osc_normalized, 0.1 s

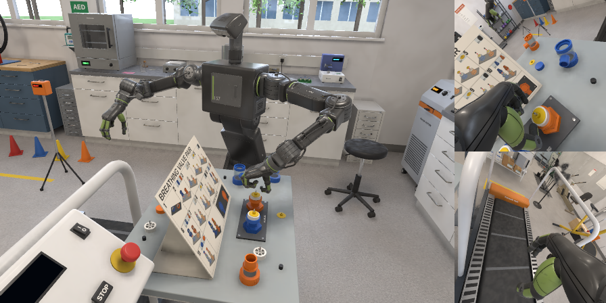R 454 -363 180, 1 3 -100, 99 -15 1, 64, tips 15 7 124, 24 86 126, 6 86 125, -10 41 66, -22 39 59. L 413 314 90, 0 -2 -100, -7 100 -2, 26, tips 16 -18 106, 16 -75 108, 6 -43 74, -10 -40 66, -22 -40 59. Base. Camera 1289 674 692, -79 -44 -43, -50 87 3

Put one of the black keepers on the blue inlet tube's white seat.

[0.000, 0.000, 0.000, 0.000, 0.000, 0.000, -0.33, 0.000, 0.000, 0.000, 0.000, 0.000, 0.000, 0.000, 0.000, 0.000, 0.000, 0.000, 0.000, 0.000, 0.000, 0.000, 0.023, 0.021, 0.062, 0.001, 0.001, 0.056, 0.61, 0.000, 0.000, 0.000, 0.000, 0.000, 0.000, 0.000, 0.000, 0.000, 0.000, 0.000, 0.000, 0.000, 0.000, 0.000, 0.000, 0.000, 0.000]
